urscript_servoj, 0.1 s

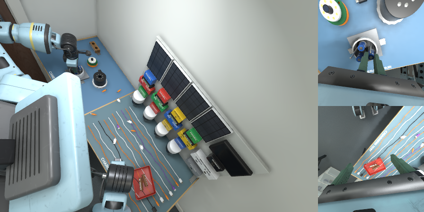R joints 148 21 -86 101 -63 97 -97, 430 -46 250, 0 0 -100, 0 100 0, 110. L joints 108 140 -81 130 -82 82 -3, 145 572 83, 1 1 -100, 12 -99 -1, 17. Torso joints 330. Base. Camera 385 -59 940, 29 45 -84, 95 -2 32
servoj([2.5886, 0.3671, -1.5084, 1.7673, -1.1070, 1.6999, -1.6951]) # right
rq_move(0) # right
servoj([1.8881, 2.4508, -1.4152, 2.2696, -1.4395, 1.4383, -0.0568]) # left
rq_move(217) # left
set_torso([0.330])
set_base([0.000, 0.000, 0.0000])

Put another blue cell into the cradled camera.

servoj([1.8876, 2.4487, -1.4288, 2.2704, -1.4486, 1.4280, -0.0554]) # left
rq_move(239) # left
set_base([0.000, 0.000, -0.0003])
